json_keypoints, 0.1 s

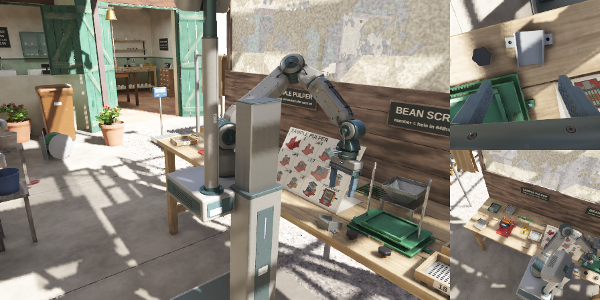R -330 -258 157, 1 7 -100, 99 -14 0, 80. Base. Camera -954 701 652, 78 -54 -31, -57 -82 0
{"arm": {"points": [-331.6, -265.5, 276.6, -379.3, -250.8, 156.7, -280.6, -264.5, 157.1]}, "base": [0.0, 0.0, 0.000]}

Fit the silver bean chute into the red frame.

{"arm": {"points": [-327.2, -262.4, 247.8, -375.0, -247.7, 127.8, -276.3, -261.4, 128.2]}, "base": [-0.1, 0.0, 0.000]}
